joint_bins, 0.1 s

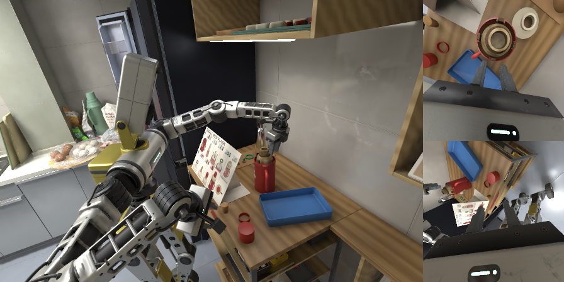R joints 109 87 -84 125 122 -77 -117, 344 -240 1167, 21 55 -81, -29 -76 -59, 42. L joints 105 15 -123 35 -64 97 149, 587 258 1078, -15 14 -98, 71 71 -1, 29. Torso joints 469. Base. Camera 453 -672 1630, -16 88 -46, 99 11 -12

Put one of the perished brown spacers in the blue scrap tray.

128 128 128 128 128 128 128 96 128 128 128 127 128 128 128 68 128 128 128 128
